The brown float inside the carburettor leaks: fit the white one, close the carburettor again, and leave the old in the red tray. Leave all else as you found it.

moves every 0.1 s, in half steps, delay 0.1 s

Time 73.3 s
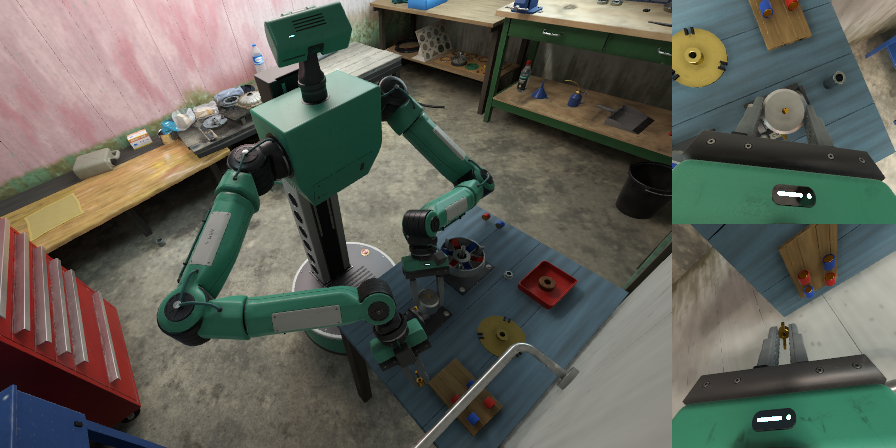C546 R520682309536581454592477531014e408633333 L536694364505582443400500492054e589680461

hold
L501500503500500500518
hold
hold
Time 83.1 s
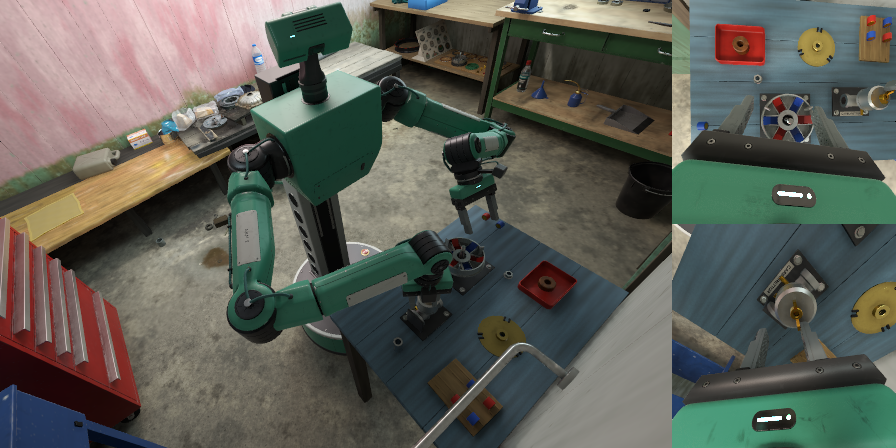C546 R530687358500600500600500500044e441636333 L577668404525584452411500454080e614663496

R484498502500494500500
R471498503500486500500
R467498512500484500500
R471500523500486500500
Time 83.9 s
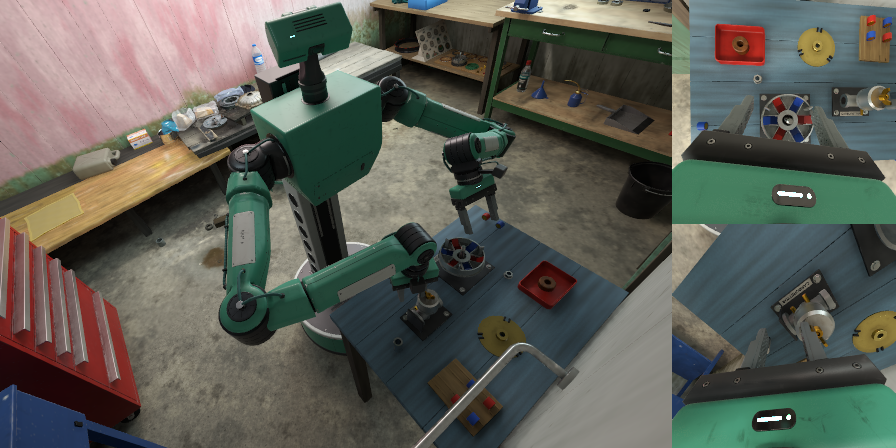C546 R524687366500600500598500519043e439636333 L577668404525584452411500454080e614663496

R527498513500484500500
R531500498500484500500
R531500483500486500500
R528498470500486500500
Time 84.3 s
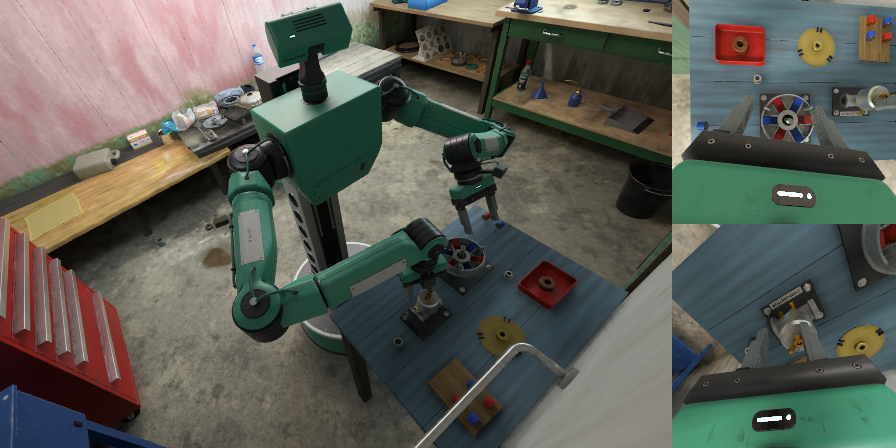C546 R531688366499600500595501530043e445636334 L577668404525584452411500454080e614663496

R516498461501486498500
R505498457501486498500
R492498462500486500500
R480498470498484499500
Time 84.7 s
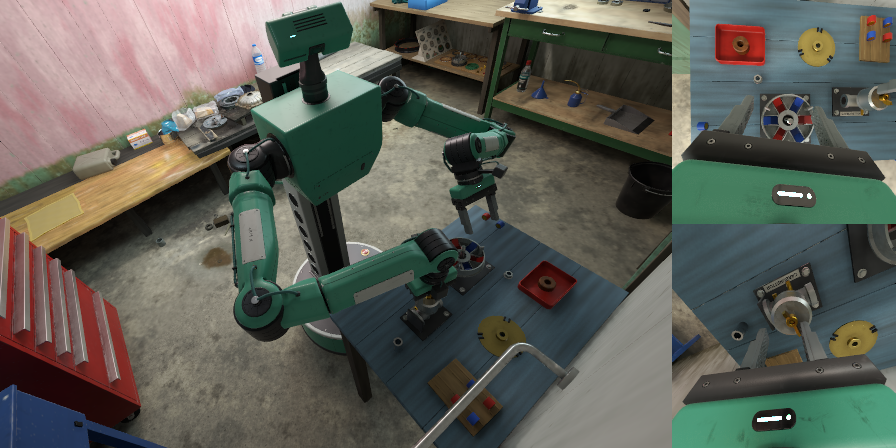C546 R533688357499600501591500541044e444635333 L577668404525584452411500454080e614663496

R472498484498484499500
R464498498500486500500
R466500514500486500500
R471500527500486500500
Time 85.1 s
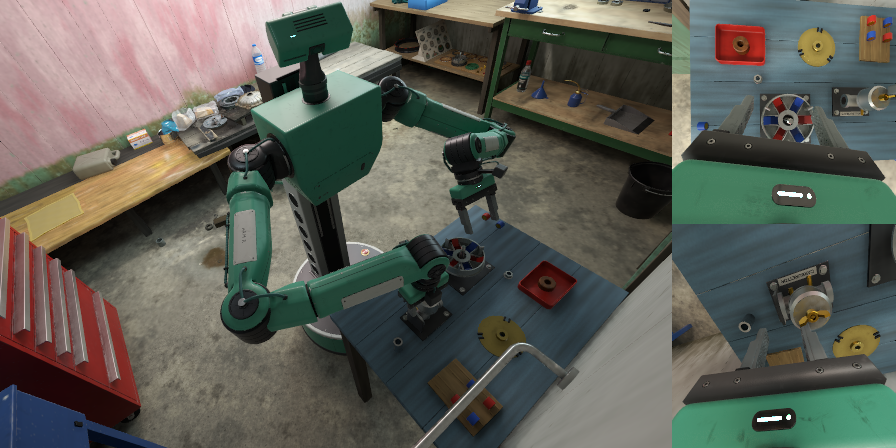C546 R527688356500600500586500551044e437635332 L577668404525584452411500454080e614663496

R481498535500486500500
R493498538500484500500
R508498532500484500500
R521500522500486500500
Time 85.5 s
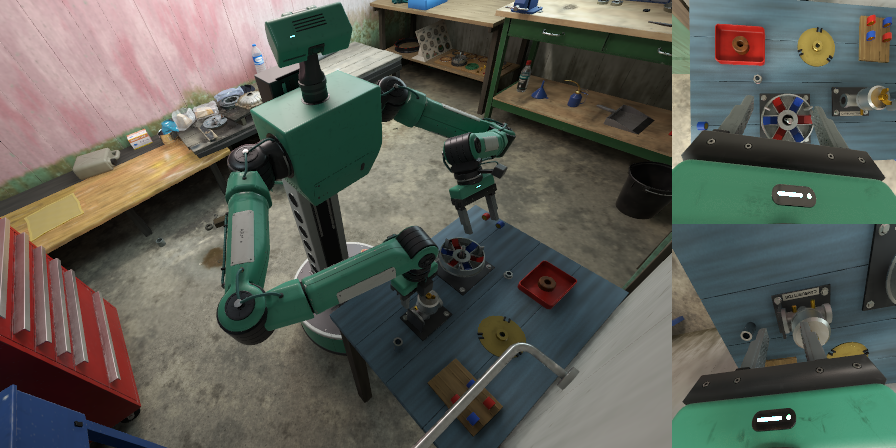C546 R525688363500600500579500561043e438635332 L577668404525584452411500454080e614663496

R532500511500486500500
R538498498500486500500
R537498483500484500500
R532498470500484500500
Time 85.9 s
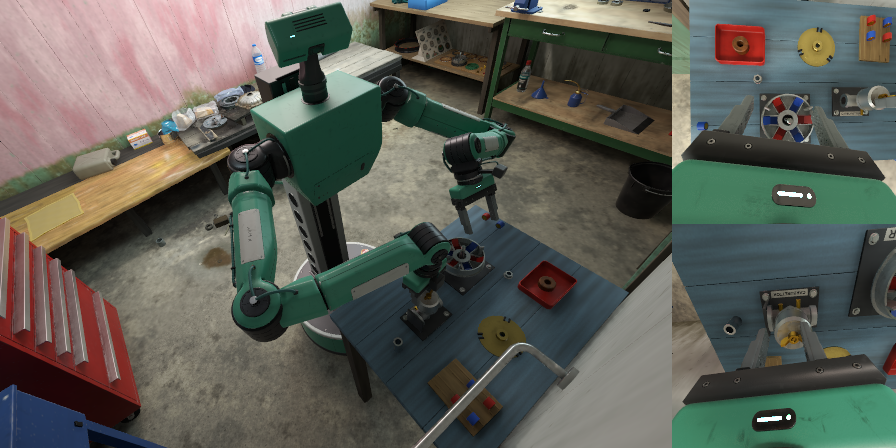C546 R532688364500600500573500568043e444635333 L577668404525584452411500454080e614663496

R520498463500486500500
R508498466500488500500
R502500496501492498500
R497502527
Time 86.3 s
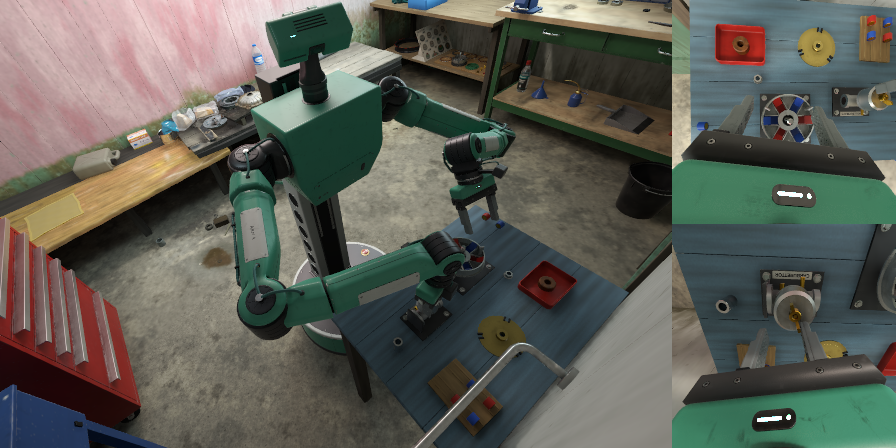C546 R536688357499600500565500576044e447634334 L577668404525584452411500454080e614663496

R495502537498500499500
R492500529
R493500517
hold
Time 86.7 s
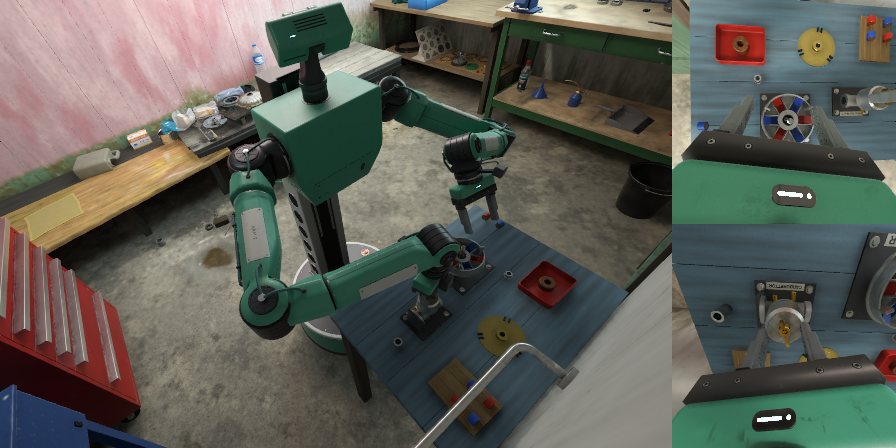C546 R535689364500600500565500576044e447635334 L577668404525584452411500454080e614663496

hold
R498498504500500500492
hold
hold
R497498501
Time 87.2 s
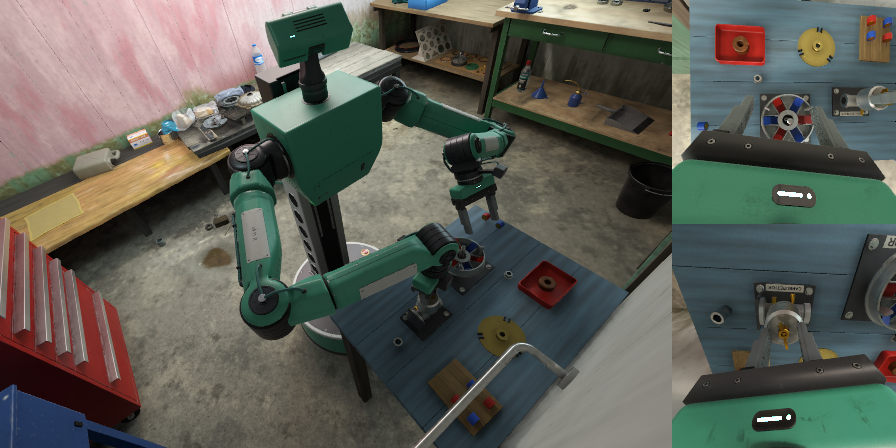C546 R535689364500600500565500576036e448635334 L577668404525584452411500454080e614663496

R497498501500500500464
hold
hold
hold
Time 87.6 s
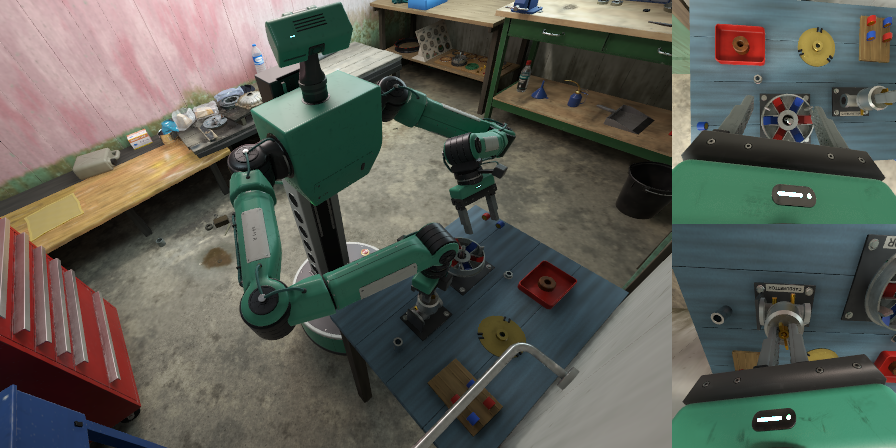C546 R535689364500600500565500576014e448635334 L577668404525584452411500454080e614663496

R497498501500508500500
R497498501500544500500
R497498501500584500500
R497498501500602500500
R497498501500604500500
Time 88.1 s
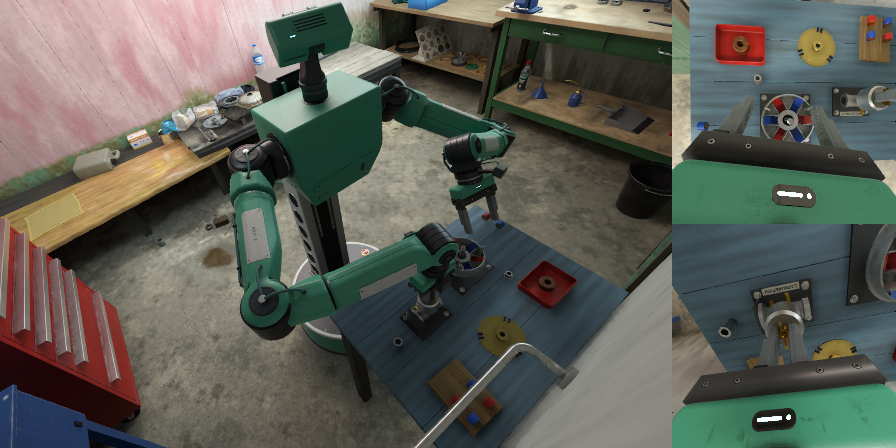C546 R535689364500600500591500541014e447637334 L577668404525584452411500454080e614663496

R497498501500604500500
R499498502500604500500
R497498501500606500500
R497498501500600500500
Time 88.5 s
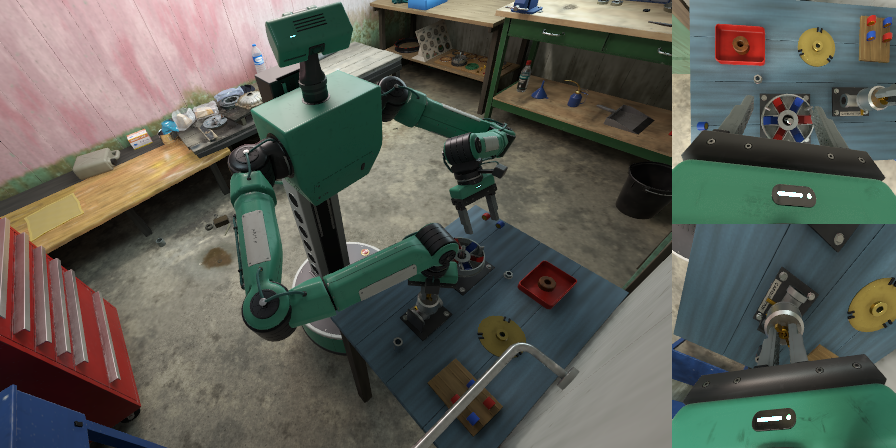C546 R535689364500600500593500464013e447639335 L577668404525584452411500454080e614663496

R497498501500564500500
hold
hold
hold
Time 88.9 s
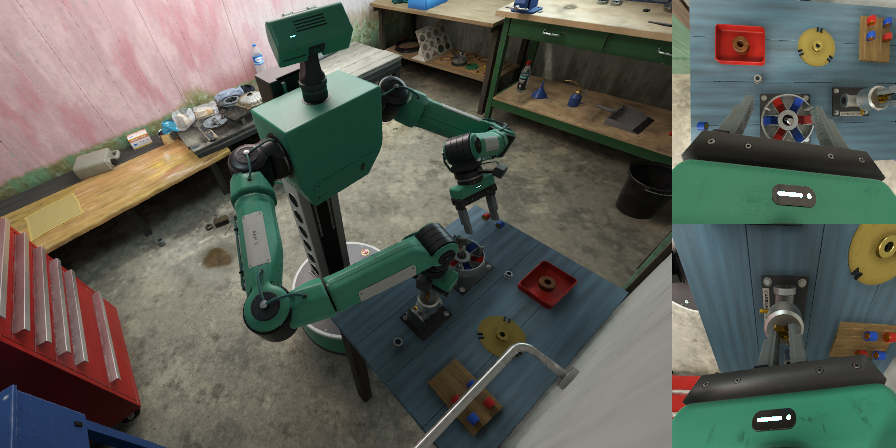C546 R535689364500600500575500434013e447640335 L577668404525584452411500454080e614663496

R497498501500504500537
hold
hold
hold
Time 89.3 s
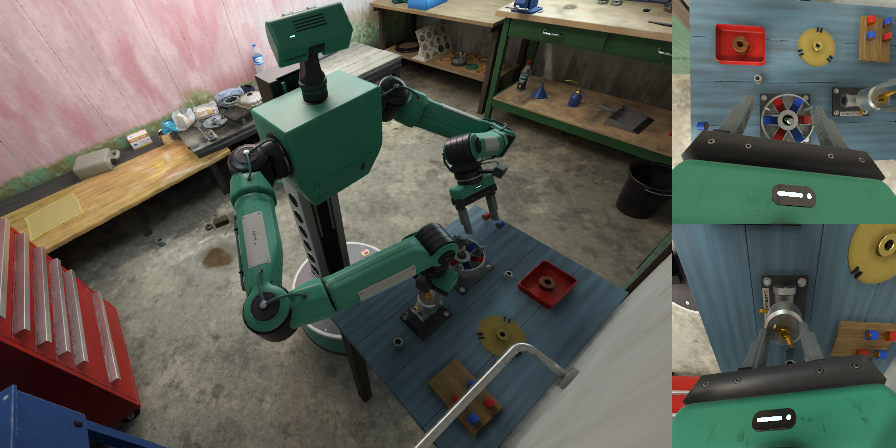C546 R535689364500600500574500433050e447640335 L577668404525584452411500454080e614663496

hold
hold
R499494502
R499488502
R499476497498500499500
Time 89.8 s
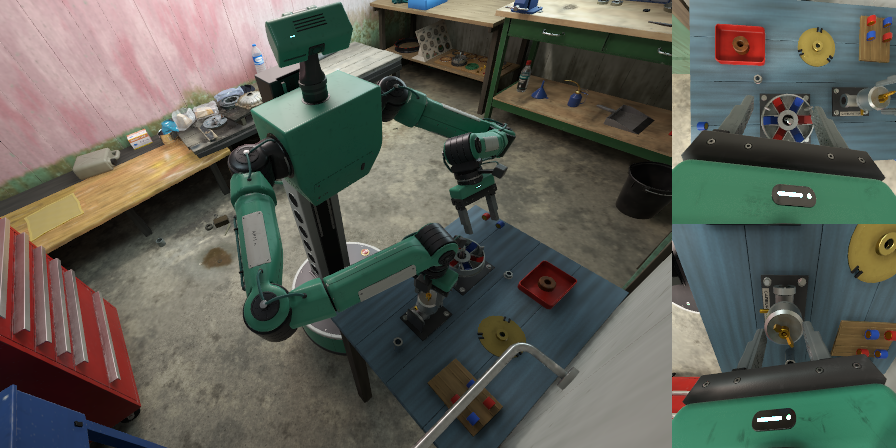C546 R535688364500600500573500432050e447640335 L577668404525584452411500454080e614663496

R499460493496500498500
R494446482492500494500
R486436470488500488500
R471436462485500485529
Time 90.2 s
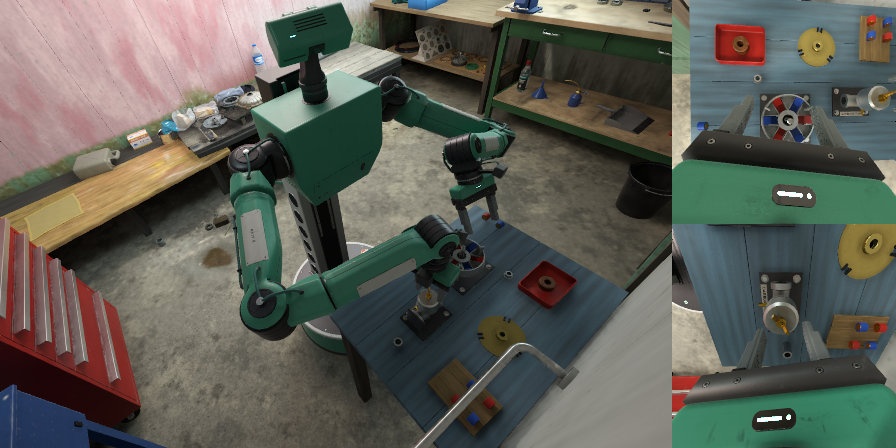C546 R535680362502600497573496432050e447636334 L577668404525584452411500454080e614663496

R451444456481500483500
R432456456479500483500
R417466461477500482500
R408478470478500480500
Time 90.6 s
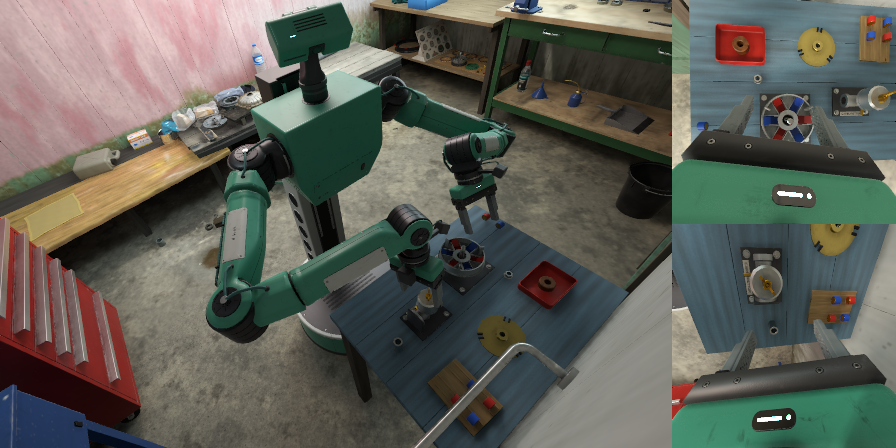C546 R522667351517597481571475435079e424629331 L577668404525584452411500454080e614663496

R406486480480500481500
R411492489479500483500
R423498498482500486500e400496521
R439502505485500489500e420498521
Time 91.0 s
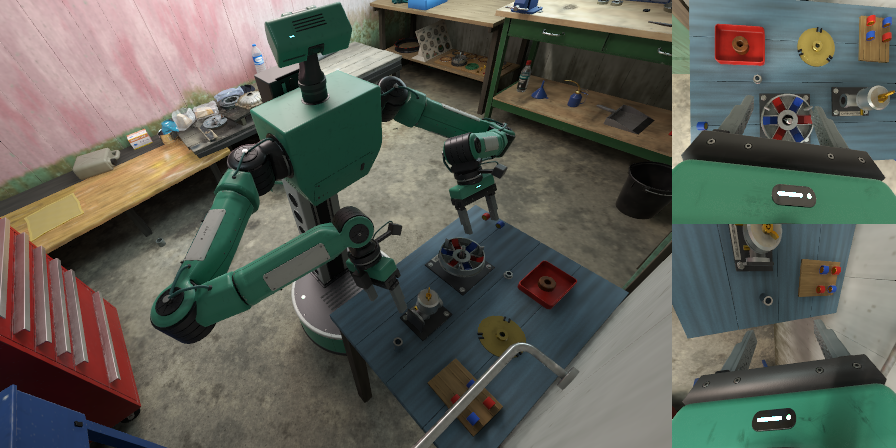C546 R505665347529590467567456440079e404629333 L577668404525584452411500454080e614663496

R462502508490502492500e453500515
R479502509
R492500503498500499500
R499498502
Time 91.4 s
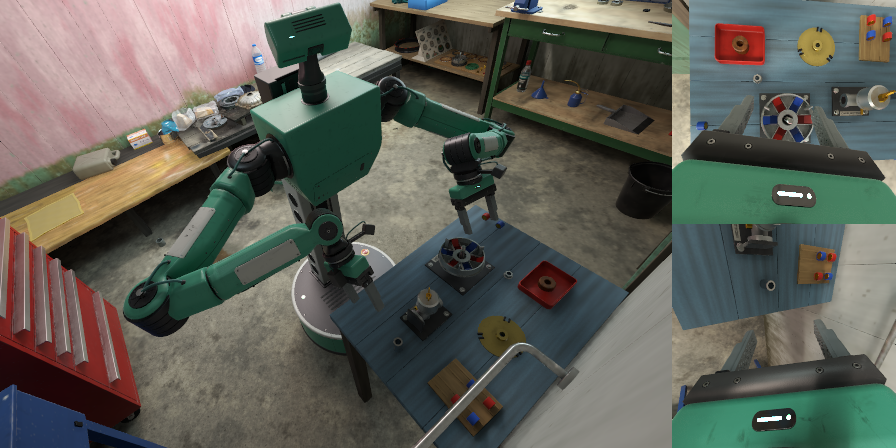C546 R495665348534585460563447443079e391628337 L577668404525584452411500454080e614663496

hold
hold
hold
hold
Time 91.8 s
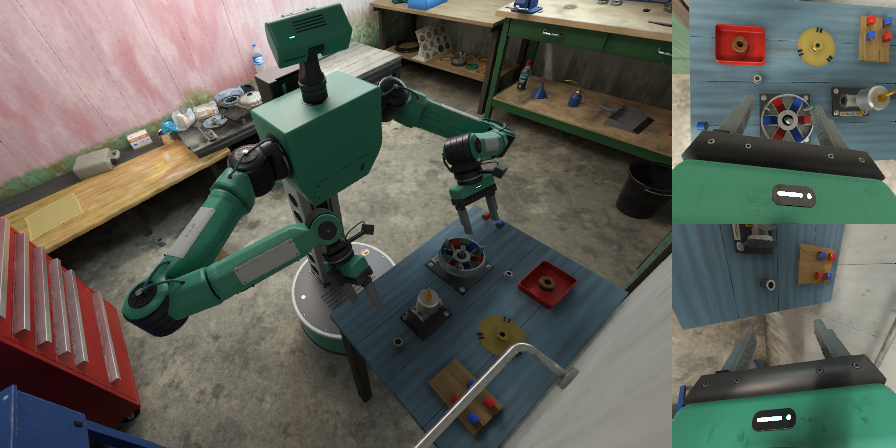C546 R495666349534585459563447443079e391629337 L577668404525584452411500454080e614663496

hold
hold
hold
hold
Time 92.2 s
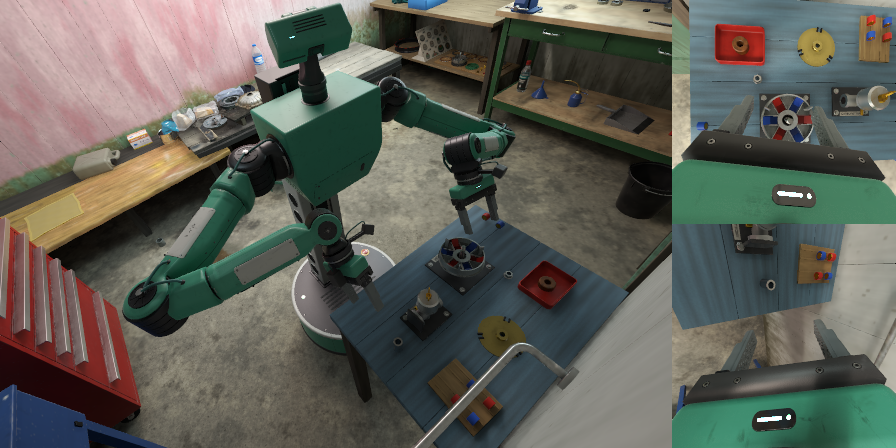C546 R495666349534585459563447443079e391629337 L577668404525584452411500454080e614663496

hold
hold
hold
hold
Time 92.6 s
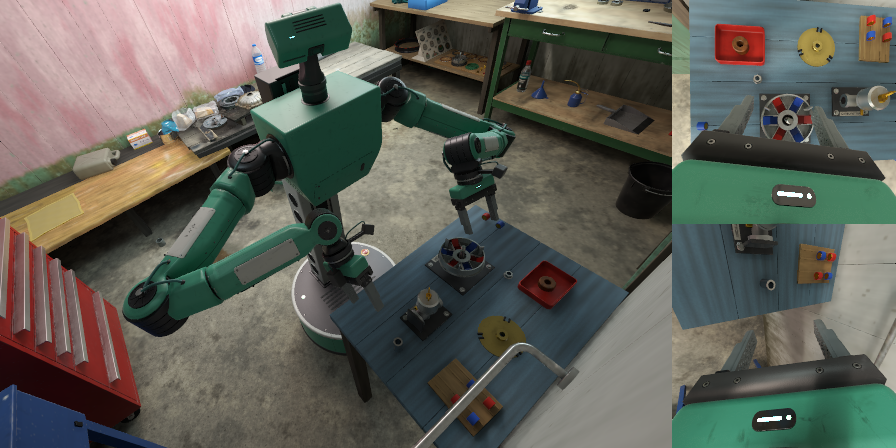C546 R495666349534585459563447443079e391629337 L577668404525584452411500454080e614663496

done
